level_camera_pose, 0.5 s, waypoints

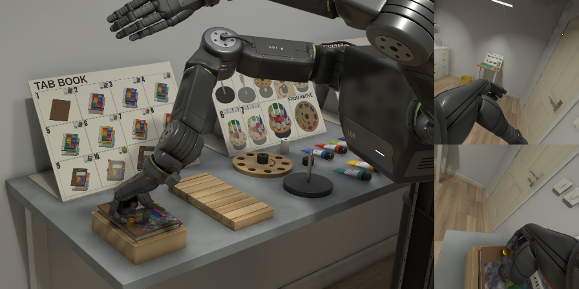R -147 582 1083, 1 100 -1, -100 1 3, 3, tips 13 28 90, 15 51 92, 6 36 57, -8 34 51, -17 33 46. L -134 153 987, -79 53 32, 38 0 93, 81, tips 13 10 103, 18 -89 104, 3 -90 105, -11 -90 102, -24 -88 86. Base. Camera 643, 2 35 94, 100 -4 0
R463645521501600499400501503003t500500500i500500500m500500500r500500500l500500500 L467538497421553532538500593081t500500500i500500500m500500500r500500500l500500500 B500500500

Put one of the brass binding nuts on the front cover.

R463646521500600500401500514000t504520487i504482487m500501496r499501496l500501497 L466538497
